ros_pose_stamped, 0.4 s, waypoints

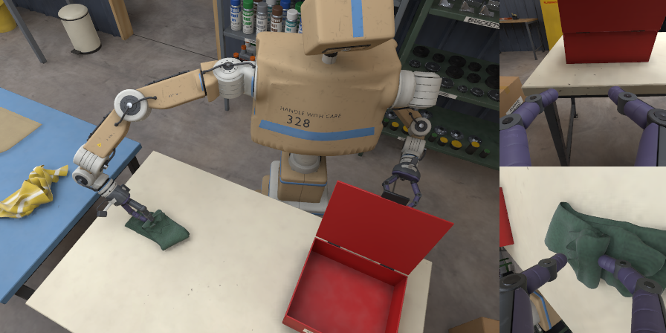R 330 -540 50, 24 68 -70, -24 -65 -72, 36, tips 0 -26 146, 0 26 146. L 200 310 74, 93 -33 -17, -33 -94 1, 58, tips 0 38 146, 0 -37 147. Base. Camera 802 -158 1025, -59 -5 -80, -9 100 1
right_pose: {position: {x: 0.3296, y: -0.5405, z: 0.0497}, orientation: {x: -0.907, y: 0.159, z: -0.066, w: 0.384}}
right_gripper: {position: 0.0358}
right_thumb: {thumb_x: 0.0000, thumb_y: -0.0264, thumb_z: 0.1457}
right_index: {index_x: 0.0000, index_y: 0.0260, index_z: 0.1465}
left_pose: {position: {x: 0.1996, y: 0.3095, z: 0.0742}, orientation: {x: 0.754, y: -0.126, z: 0.635, w: 0.113}}
left_gripper: {position: 0.0582}
left_thumb: {thumb_x: 0.0000, thumb_y: 0.0380, thumb_z: 0.1457}
left_index: {index_x: 0.0000, index_y: -0.0368, index_z: 0.1465}
base: {forward: 0.0000, left: 0.0000, turn_left: 0.000}

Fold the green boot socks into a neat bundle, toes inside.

right_pose: {position: {x: 0.3229, y: -0.5663, z: 0.0851}, orientation: {x: -0.934, y: 0.163, z: -0.054, w: 0.313}}
right_gripper: {position: 0.0390}
right_thumb: {thumb_x: 0.0000, thumb_y: -0.0299, thumb_z: 0.1457}
right_index: {index_x: 0.0000, index_y: 0.0292, index_z: 0.1464}
left_pose: {position: {x: 0.1995, y: 0.3093, z: 0.0743}, orientation: {x: 0.754, y: -0.125, z: 0.635, w: 0.114}}
left_gripper: {position: 0.0585}
left_thumb: {thumb_x: 0.0000, thumb_y: 0.0388, thumb_z: 0.1456}
left_index: {index_x: 0.0000, index_y: -0.0375, index_z: 0.1461}
